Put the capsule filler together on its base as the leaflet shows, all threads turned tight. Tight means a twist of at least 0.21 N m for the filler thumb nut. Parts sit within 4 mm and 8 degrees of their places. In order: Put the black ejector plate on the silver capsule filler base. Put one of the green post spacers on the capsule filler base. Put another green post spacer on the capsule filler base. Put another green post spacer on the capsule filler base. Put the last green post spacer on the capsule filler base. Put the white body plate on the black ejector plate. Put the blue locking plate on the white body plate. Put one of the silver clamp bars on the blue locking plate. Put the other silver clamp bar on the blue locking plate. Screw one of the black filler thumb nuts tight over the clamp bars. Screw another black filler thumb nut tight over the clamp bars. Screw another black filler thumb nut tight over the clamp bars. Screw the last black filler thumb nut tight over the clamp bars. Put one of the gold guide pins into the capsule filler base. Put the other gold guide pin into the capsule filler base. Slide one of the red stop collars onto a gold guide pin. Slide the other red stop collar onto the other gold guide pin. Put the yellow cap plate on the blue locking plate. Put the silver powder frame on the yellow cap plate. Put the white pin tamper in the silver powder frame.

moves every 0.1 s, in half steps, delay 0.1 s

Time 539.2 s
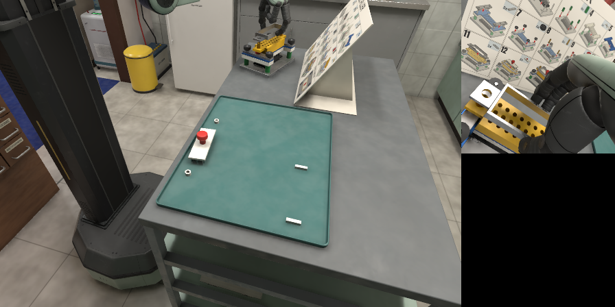C542 R541587514499600499578500438049t519521649i531588650m508588650r487551567e448551479

R500504498
R500506498
R500508498502500500500
R500508500
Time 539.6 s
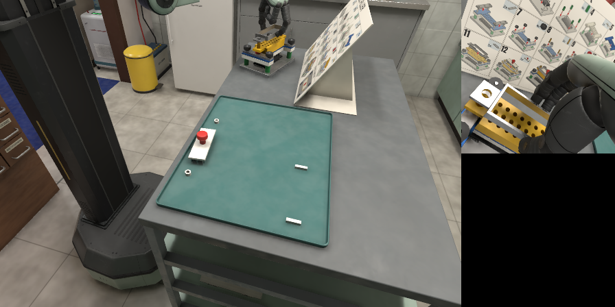C542 R541588514500600500578500438049t519521649i531588650m508588650r487551567e448552479

R500508500
R500508500
R500508500
R500508500
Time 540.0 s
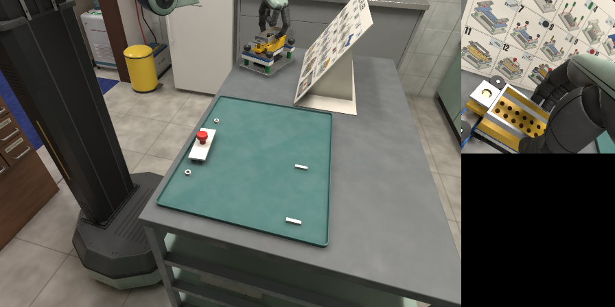C542 R541590514499600500578501438049t519521649i531588650m508588650r487551567e448552478

hold
hold
hold
R498508500
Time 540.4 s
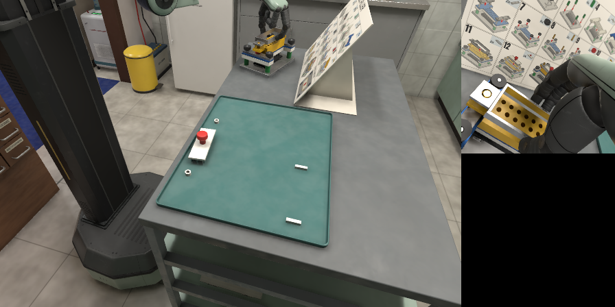C542 R541591514499600500578501438049t519521649i531588650m508588650r487551567e448552478

R498516500
R500518500
R500514498
hold
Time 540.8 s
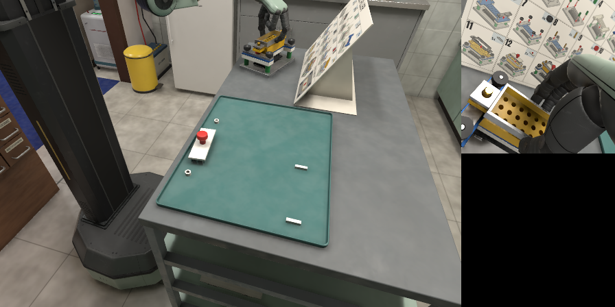C542 R541593514499600500578501438049t519521649i531588650m508588650r487551567e447552478

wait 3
Rt501511499i500495500m500495499
R500500500t500501500i500499500m500499500
Rt500499500i500501500m500501500
hold
Rt500499500i500501500m500501500
Ri500501500m500501500
Rt500496500i500506500m500506500r500500501
Rt500495500i500507500m500507500r500498506
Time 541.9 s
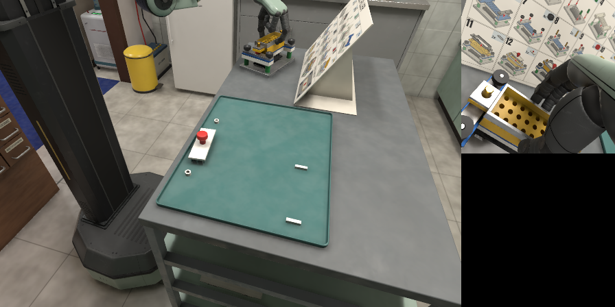C542 R541594513499600500578501438053t519518649i531590650m508590650r487551567e447552478

Rt500497500r500499506
Rt500500499i500502500r500499507
Rt500501500r500499507
R500498500
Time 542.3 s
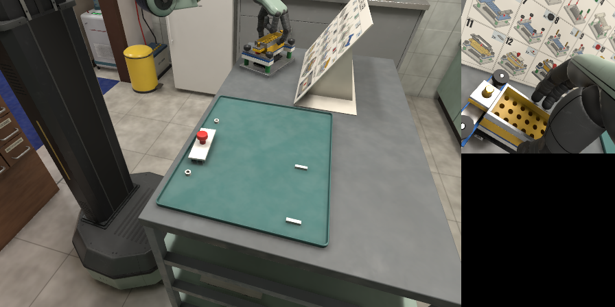C542 R541594514499600500578501438063t519514649i531597650m508597650r487549574e447552478

hold
R500496500
R500490500r500500501
R499480498
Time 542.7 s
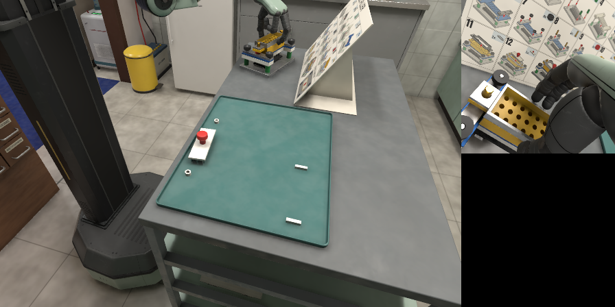C542 R541594514499600500578501438063t519515649i531597650m508597650r487548579e447552478

R496468491
R490460481500498500500
R482464463500496500500
R472474438500494500500
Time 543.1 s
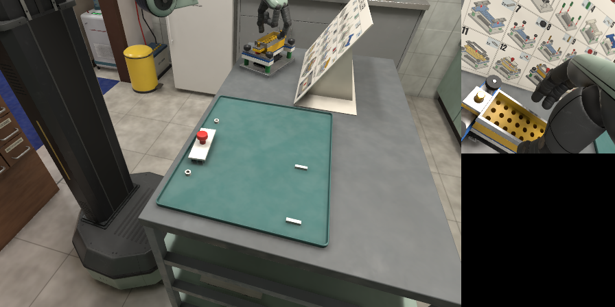C542 R540587512500600501579501439063t519515649i531597650m508597650r487548580e447553477

R464482419500492500500
R459488408498490500500
R456490403498490501500
R456494403500490502500
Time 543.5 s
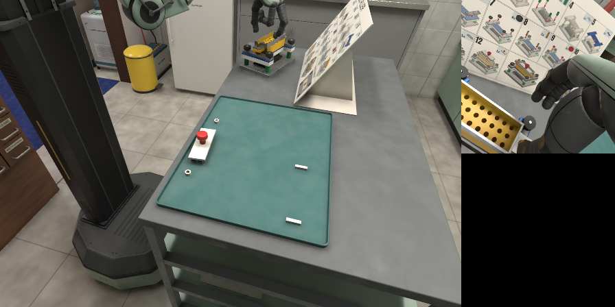C542 R532583495500600501582500443063t519515649i531597650m508597650r487548580e438559466

R458498403500490500500
R456500403498490500500
R456500403498490501500
R456502403500490502500
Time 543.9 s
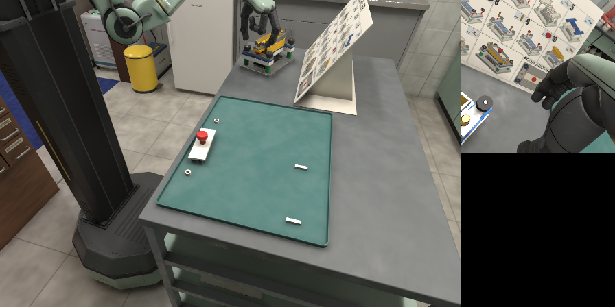C542 R523582474500600501587500450063t519515649i531597650m508597650r487548580e424565454

R456504403500490500500
R458506403498490500500
R457506405498490500500
R457508407498490500500
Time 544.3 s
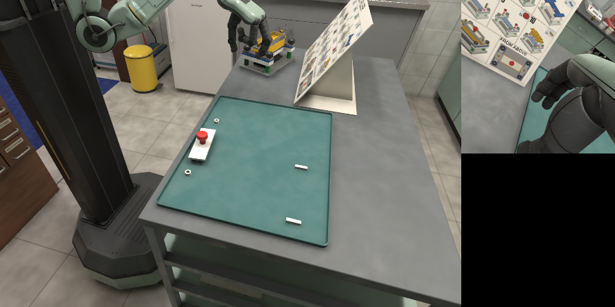C542 R513583452500600501591500458063t519515649i531597650m508597650r487548580e410567447

R458510410498492500500
R463512415498492500500
R464512419498492500500
R465512422498492500500
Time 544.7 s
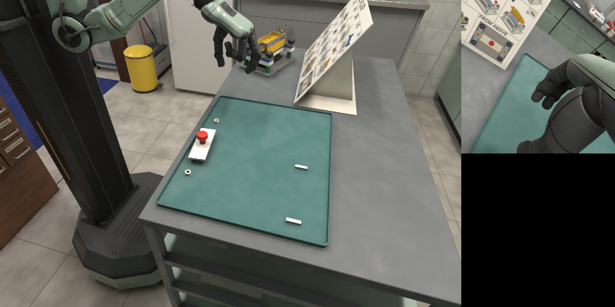C542 R504585432500600501594500465063t519515649i531597650m508597650r487548580e398566447

R465514422498494501500
R465516422498494501500
R465516422500492500500
R464516421500492500500
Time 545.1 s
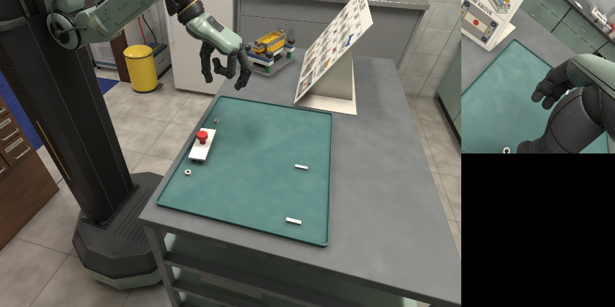C542 R496588415500600500596500470063t519515649i531597650m508597650r487548580e394566451

R462518419498492501500
R464520419498492501500
R466520426498492500500
R472520436498494500500
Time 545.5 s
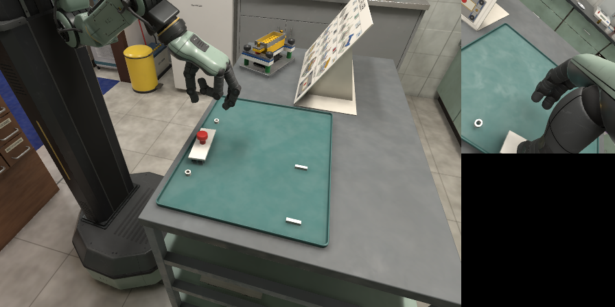C542 R488591397501600501597500477063t519515649i531597650m508597650r487548580e398566453

R480522456500496502500
R488522474
R495514488
hold
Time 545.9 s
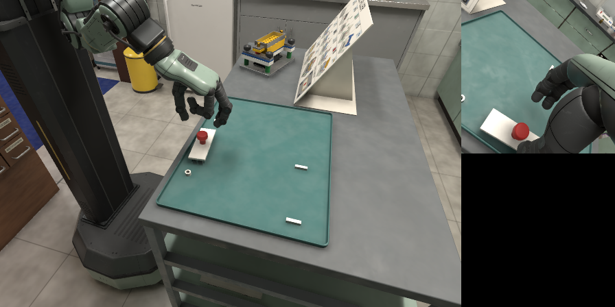C542 R483596387501600501598500481063t519515649i531597650m508597650r487548580e401566451

hold
R501516502t500501500i500499500m500499500
R501532502498500501500t500505500i500495500m500495500
R500542502t500508500i500492500m500492500
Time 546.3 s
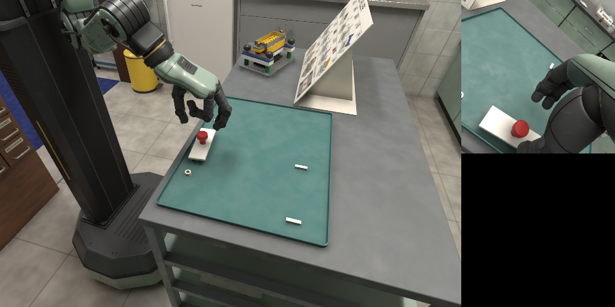C542 R483598387500600501598500480063t519515649i531596650m508597650r487548580e401566451

R500542500t500511500i500490500m500489500
R500534500t501507499i500496499m500497499r500500499
R500524500t500499500i500499500m500499500r500501500
R500512500t500499500i500498500m500498500r500500501
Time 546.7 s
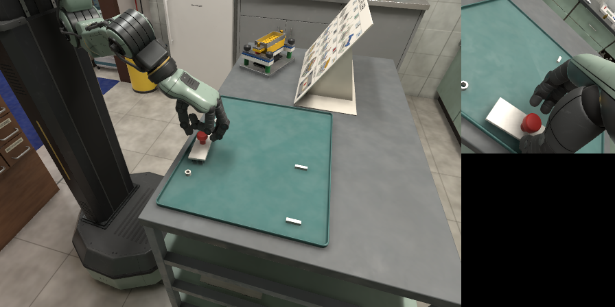C542 R483607387499600500598500481043t519525649i531587650m508587650r487548580e400566453

Rt500501500i500500501m500499500r500500501
Rt501516497i499493499m500494498r500500498
Rt500501500i500499500m500499500r500500499
Rt500501501i500497500m500498501
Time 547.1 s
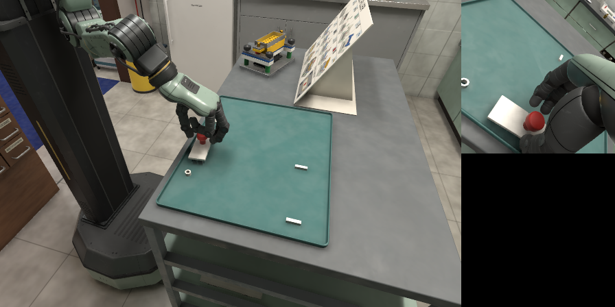C542 R483608387500600500598500480040t520527648i531586650m508586649r487548580e399566454

Rt499499501i500497500m500497501r500500501
Ri500495500
Rt500505500i500495500m500495500
Rt500504500i500496500m500495500
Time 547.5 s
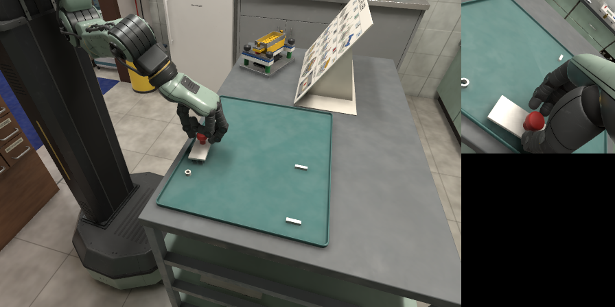C542 R483608387500600499598500480032t519530649i530581650m508582650r487549579e399566454

Rt500504500i500495500
Rt500504500i500495500m500495500
Rt500504500i500495500m500495500
Rt500499500i500499500m500495500
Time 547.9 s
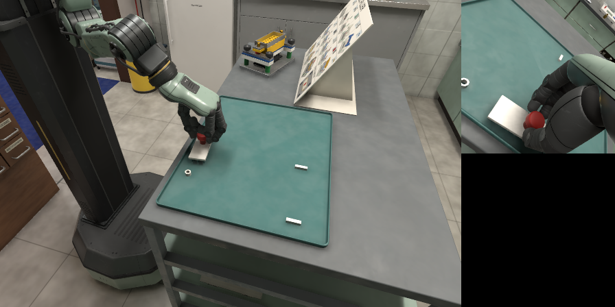C542 R483608387500600499598500480023t519534649i531576650m508577650r487549579e399566454

Rt500504499i500498499m500499499
Rt501512497i499495498m500496498r500500497
Rt502519495i499492498m500495497r500500496
R500498502t501514496i499494498m500495498
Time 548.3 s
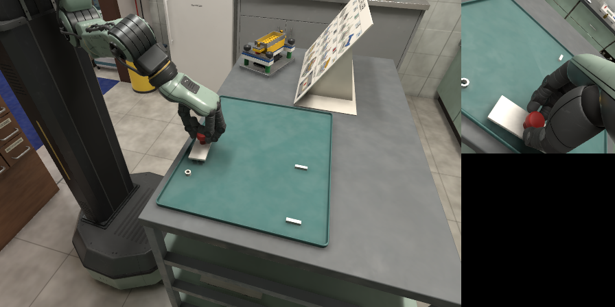C542 R483608387500600500598500480020t520536649i531574650m508575650r487549578e399566454

R501486502t501514496i499493498m500494497r500500497
R503474505r500500497
R508462518500502500500m500493497r500500497
R516458537500504500500t501515496i499492498r500501497
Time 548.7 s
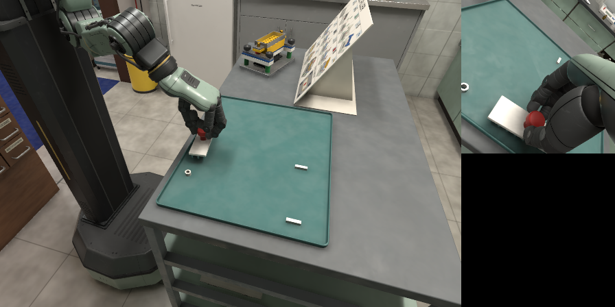C542 R484604388500600499598500480019t520537648i531574650m508575649r487549574e399566453

R527458560500506500500t502517495i499491497m499492497r500501497
R535460576500508500500t502518495i498490497m499491497r500501497
R537464583500508500500r500501497
R536468581500508500500r500501497
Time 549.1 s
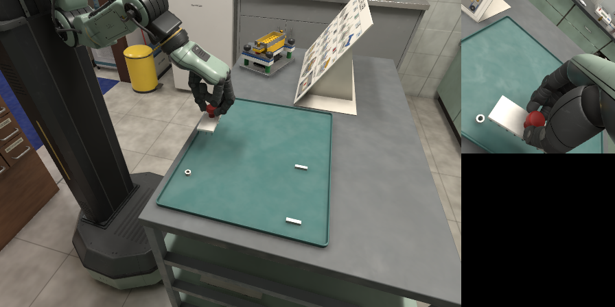C542 R490595402499600499597500475018t520537648i531573650m508575649r487550570e396566454

R536468579502508499500
R536468579502508499500
R536468579502508499500
R536470581502508500500
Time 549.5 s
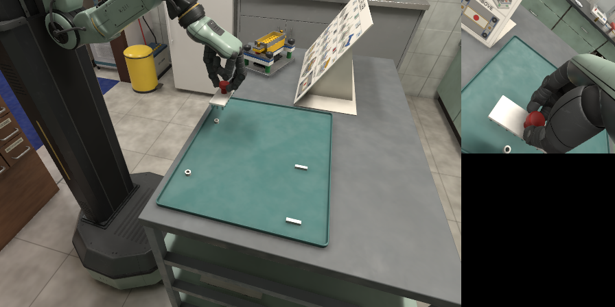C542 R498589419499600499595500468018t520537648i531573650m508574650r487551568e393566451

R536472581500508500500
R537470583500508500500
R539472586502508500500
R540472590502508500500
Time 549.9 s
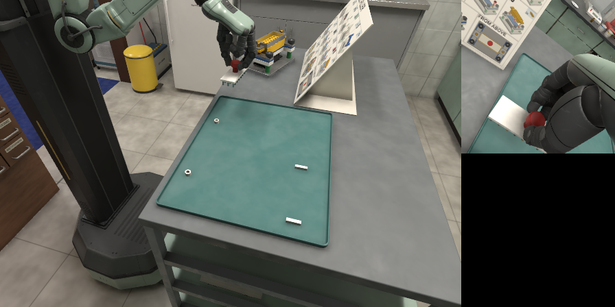C542 R506582437499600498592500462018t520537648i531573650m508574650r487551568e400567446

R543472595502508500500
R544474599502508500500
R546474600502510500500
R546476600502510500500
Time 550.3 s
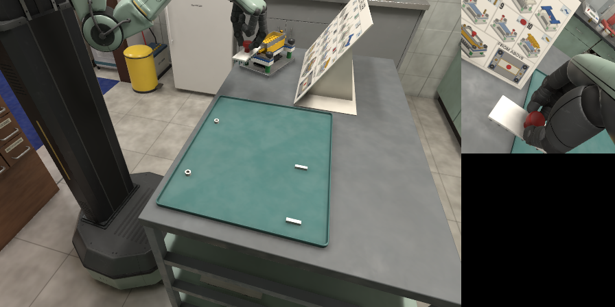C542 R515576459499600499590500456018t520537648i531573650m508574650r487551568e415566448

R544478599502510500500
R544486599500510500500
R545494602500508500500
R545502602502508499500
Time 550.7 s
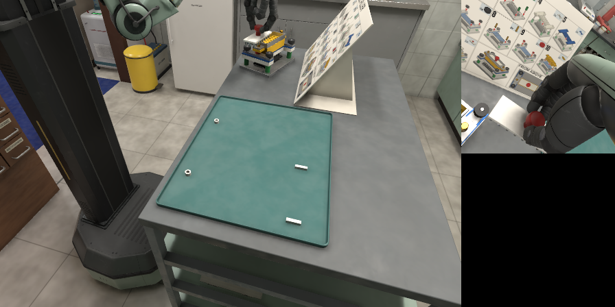C542 R525573481499600498586500448018t520537648i531573650m508574650r487551568e432562459

R546506600502510499500
R542510597502510500500
R540514590500510500500
R535520576500508498500
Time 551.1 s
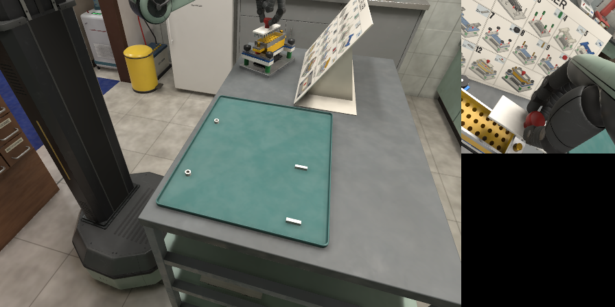C542 R535575503498600499581501442018t520537648i531573650m508574650r487551568e444556472

R525528558502504499500
R514532534502502499500
R507534514
R502524500
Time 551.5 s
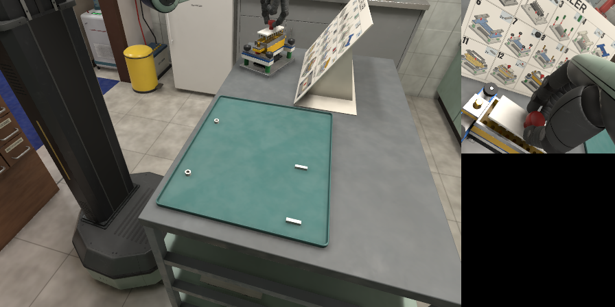C542 R540581514499600499579500439018t520537648i531573650m508574650r487551568e449550480

R500510498
hold
hold
hold
R499504498500500498500
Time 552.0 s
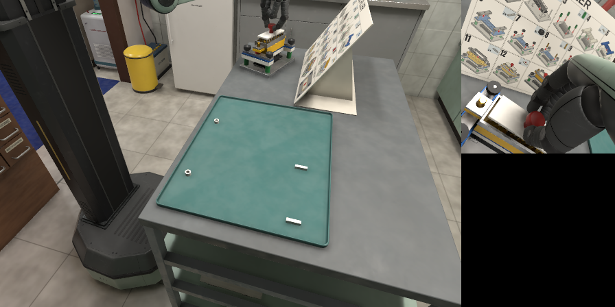C542 R540583514499600499579500439018t520537648i531573650m508574650r487551568e449551479

R496506499
R496508499500500498500
R500508500
R500508500
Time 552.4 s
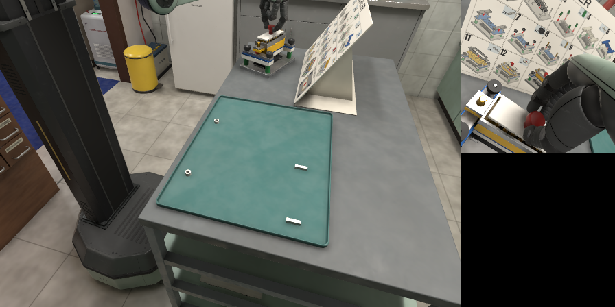C542 R540585514500600499579499439018t520537648i531573650m508574650r487551568e448552479

R500506500
R500508500
R500508500
hold
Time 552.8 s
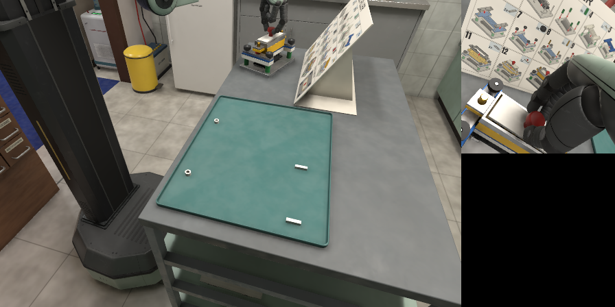C542 R540587514500600499579499439018t520537648i531573650m508574650r487551568e447552478

hold
hold
R500506500
R500512500
R498512500
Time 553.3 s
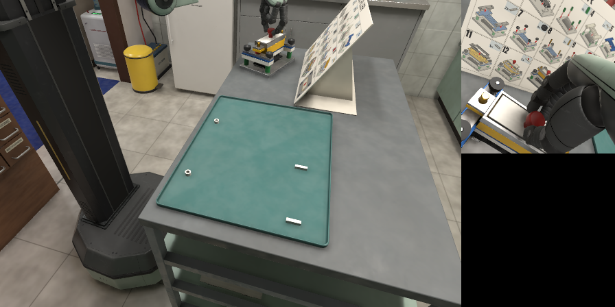C542 R540588514501600499579499439018t520537648i531573650m508574650r487551568e447552478

R500510500
hold
hold
hold
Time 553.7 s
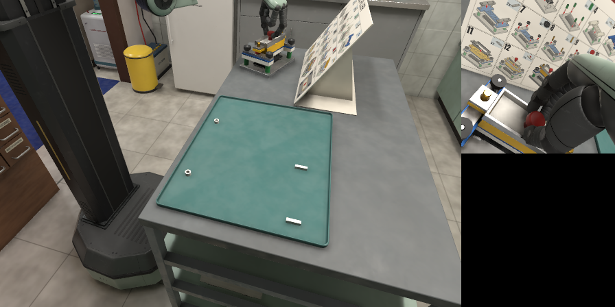C542 R540590514501600500579499439019t519536649i531574650m508575650r487551568e447552478

Rt500509498i499496499m500496499
Rt500501500i500500501m500499500
Rt500499500i500501500m500501500
hold
Rt500499499i500501499m500501499
Rt500499500i500501500m500501500
Rt500495500i500506500m500505500r500500501
Rt500492500i500511500m500510500r500498506
Rt500490500i500512500m500512500r500499506
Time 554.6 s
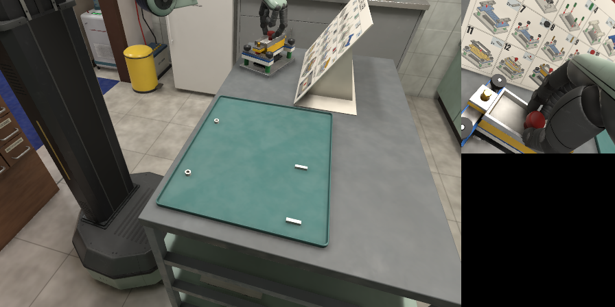C542 R540590514500600499579499439025t519533649i531577650m508577650r487551568e447552478

Rr500499507
Rr500499506
Rm501501500r500499505
Rr500500504
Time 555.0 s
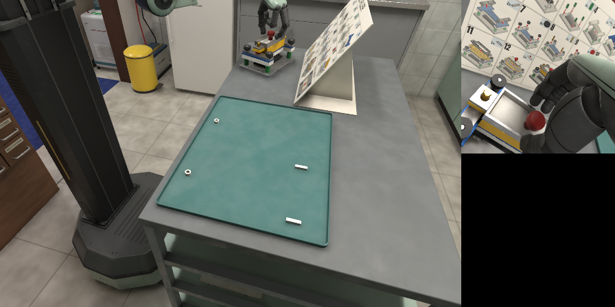C542 R540590514500600499579499439046t519524649i531588650m508589650r487549576e447552478

Rr500500502
hold
R500498500
hold
R498496500
R499490498
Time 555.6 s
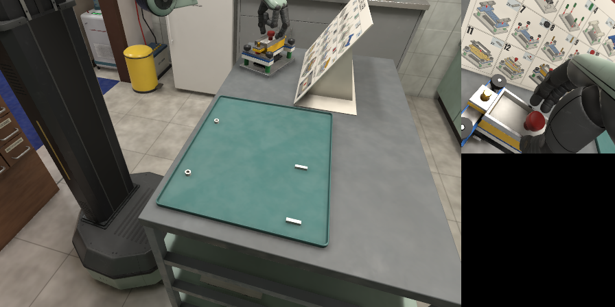C542 R540590514501600500579499439046t519523649i531589650m509589650r487548580e447552478

R500480498
R495464497500496500500
R483452494500492500500
R464444487500484500500
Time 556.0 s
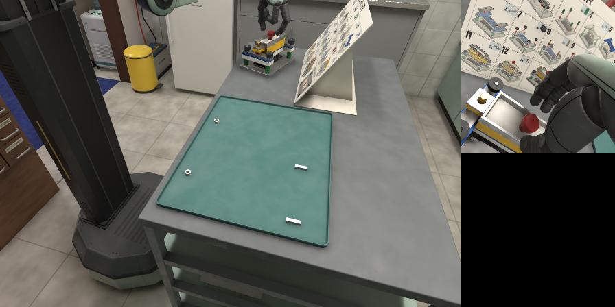C542 R540585514501600500580499440046t519523649i531589650m509589650r487548580e447552478

R446442479500476500500
R438446475500474502500
R442454476500476502500
R455464481500480502500
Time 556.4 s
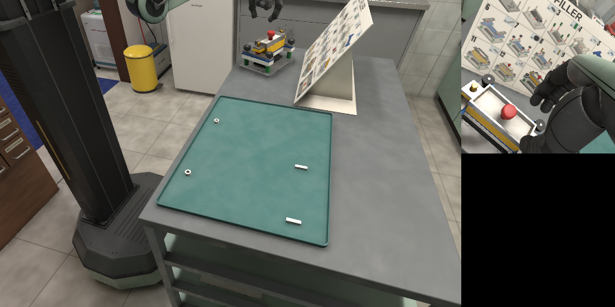C542 R529573510501600500588499453046t519523649i531589650m509589650r487548580e440557473

R468474488500486502500
R481486493500492502500
R492494498
hold
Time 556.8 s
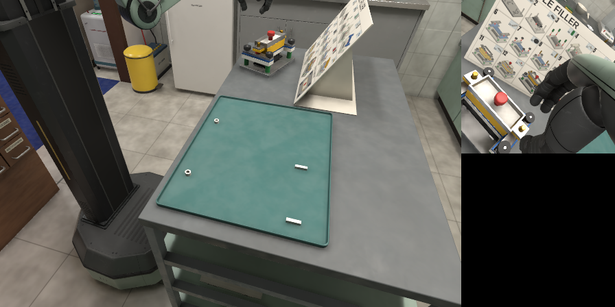C542 R522567507501600500593499464046t519523649i531589650m509589650r487548580e436559470

hold
hold
hold
hold
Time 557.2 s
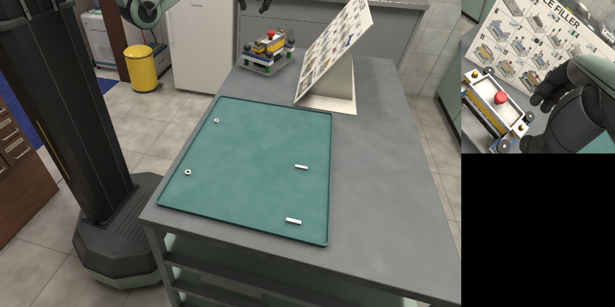C542 R521567507500600500593500464046t519523649i531589650m509589650r487548580e436559470

hold
hold
hold
hold
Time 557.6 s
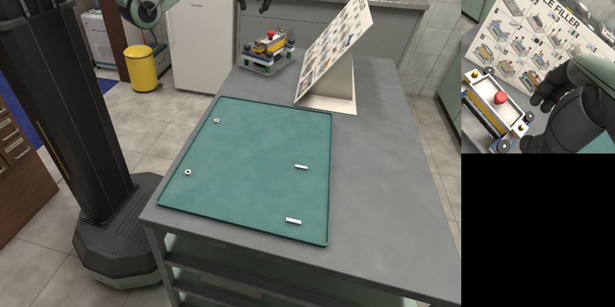C542 R521567507500600500593500464046t519523649i531589650m509589650r487548580e436559470

done
